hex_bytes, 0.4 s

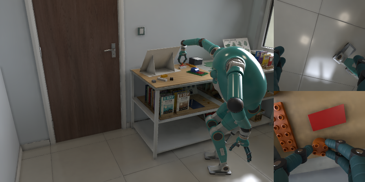R 543 665 2541, 0 100 6, -98 1 -21, 22, tips 0 -20 145, 12 19 147, -12 19 147. L 763 1045 1312, 0 100 1, -59 -1 81, 126, tips 0 75 145, 12 -74 147, -12 -74 147. Base. Camera 1480, 0 38 93, 100 0 0

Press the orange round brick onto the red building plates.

90E7B45F380680A6BCF0E8007E080E80081380B800810806800800800800800800000800800800800800800800800800800800800
